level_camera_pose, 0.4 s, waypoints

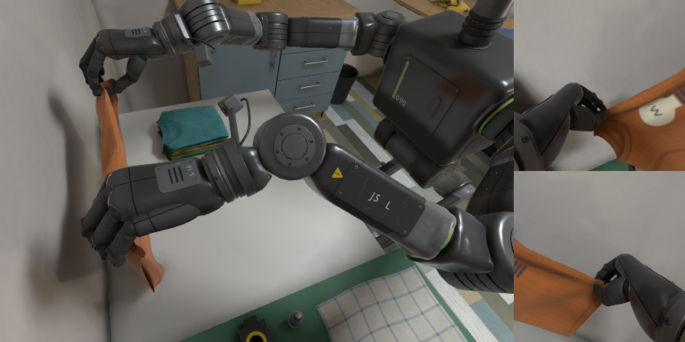R -258 299 426, -54 81 -22, -75 -59 -30, 0, tips 16 43 122, 21 58 125, 4 56 124, -13 53 121, -27 55 109. L -143 299 146, -54 81 -22, 75 59 30, 0, tips 18 -48 122, 23 -61 127, 3 -54 125, -12 -50 122, -27 -52 109. Base. Camera 1364, 6 77 64, 100 -7 0
R436575356446581478425441470000t500500500i500500500m500500500r500500500l500500500 L464575286446581478575559530000t500500500i500500500m500500500r500500500l500500500 B500500500

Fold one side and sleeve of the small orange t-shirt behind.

R443580359446581478425442470000t501508497i500492497m500498499 L472580289446581478575559530000t500490496i498515495m501503498
